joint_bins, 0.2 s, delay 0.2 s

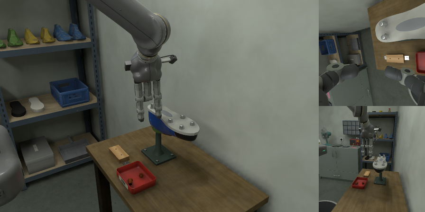R joints -26 20 -38 113 41 71 43, 596 99 317, 23 57 -79, -24 -76 -61, 45, tips 0 -35 158, 30 122 159, 0 33 160, -30 122 159. Torso joints 747. Camera 128 -649 644, 54 73 -41, 81 -59 0

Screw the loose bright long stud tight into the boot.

136 117 130 151 161 128 87 75 128 128 128 128 128 128 128 128 128 128 128 128 128
